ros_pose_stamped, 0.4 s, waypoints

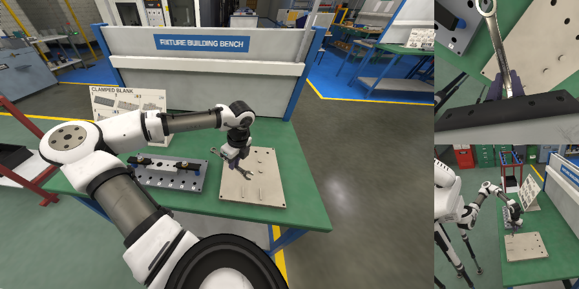R 607 -5 108, 1 0 -100, 79 -61 0, 18. Base. Head 8 44. Camera 251 11 555, 71 10 -70, 14 -99 0
pose: {position: {x: 0.6070, y: -0.0045, z: 0.1079}, orientation: {x: -0.897, y: -0.443, z: -0.004, w: 0.000}}
gripper: {position: 0.0179}
base: {forward: 0.0000, left: 0.0000, turn_left: 0.000}
head: {pan: 0.139, tilt: 0.770}

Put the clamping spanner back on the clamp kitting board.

pose: {position: {x: 0.5611, y: -0.0902, z: 0.0962}, orientation: {x: -0.755, y: -0.656, z: -0.001, w: -0.004}}
gripper: {position: 0.0001}
base: {forward: -0.0003, left: -0.0002, turn_left: 0.000}
